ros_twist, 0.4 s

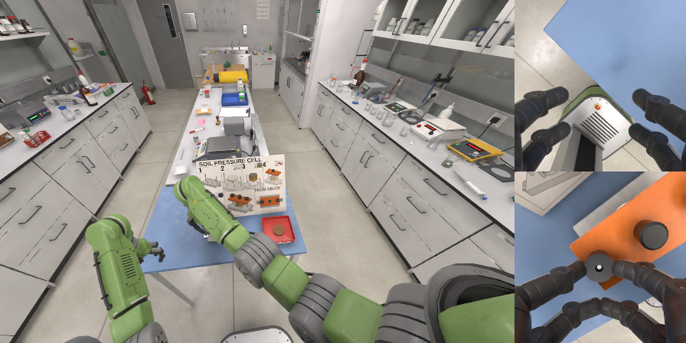R 514 166 93, 0 0 -100, -57 -82 0, 20, tips 18 -18 146, 18 18 145, -18 5 140, -18 -5 140. L 399 369 74, 0 0 -100, 70 -71 0, 57, tips 18 36 146, 18 -37 146, -18 -36 146, -18 36 146. Base. Camera 116 -7 772, 73 -9 -68, -12 -99 0

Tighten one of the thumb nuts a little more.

right_twist: {linear: {x: 0.003, y: 0.003, z: -0.001}, angular: {x: 0.00, y: 0.01, z: -0.25}}
right_gripper: {position: 0.004}
right_thumb: {thumb_x: 0.002, thumb_y: 0.032, thumb_z: -0.031}
right_index: {index_x: 0.000, index_y: -0.031, index_z: -0.044}
right_middle: {middle_x: 0.000, middle_y: -0.029, middle_z: -0.027}
right_ring: {ring_x: 0.000, ring_y: 0.029, ring_z: -0.029}
left_twist: {linear: {x: 0.000, y: 0.000, z: 0.000}, angular: {x: 0.00, y: 0.00, z: 0.00}}
left_gripper: {position: 0.057}
left_thumb: {thumb_x: 0.000, thumb_y: 0.000, thumb_z: 0.000}
left_index: {index_x: 0.000, index_y: 0.000, index_z: 0.000}
left_middle: {middle_x: 0.000, middle_y: 0.000, middle_z: 0.000}
left_ring: {ring_x: 0.000, ring_y: 0.000, ring_z: 0.000}
cmd_vel: {linear: {x: 0.000, y: 0.000}, angular: {z: 0.000}}
